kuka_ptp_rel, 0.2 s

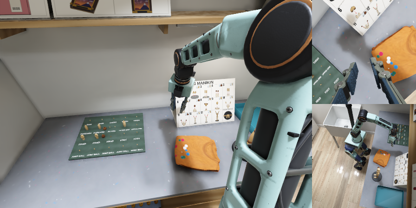R joints 11 17 23 103 -12 51 39, 536 56 1044, 20 -2 -98, -37 -93 -6, 32. Torso joints 345. Base. Head 3 39. Camera 5 139 1492, 78 4 -63, 5 -100 0

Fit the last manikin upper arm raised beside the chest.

PTP_REL {A1 -5.32, A2 3.89, A3 0.37, A4 -1.98, A5 -3.03, A6 -0.91, A7 4.36}
